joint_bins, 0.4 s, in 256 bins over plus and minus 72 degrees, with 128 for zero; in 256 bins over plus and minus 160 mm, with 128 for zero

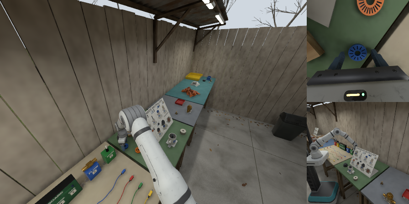R joints -21 56 82 -1 41 125, 645 226 23, 1 0 -100, -97 23 -1, 76. Torso joints 589. Base. Camera 12 129 795, 84 -20 -51, -23 -97 0

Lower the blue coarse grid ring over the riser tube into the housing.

128 129 128 128 127 128 176 128 128 128 128
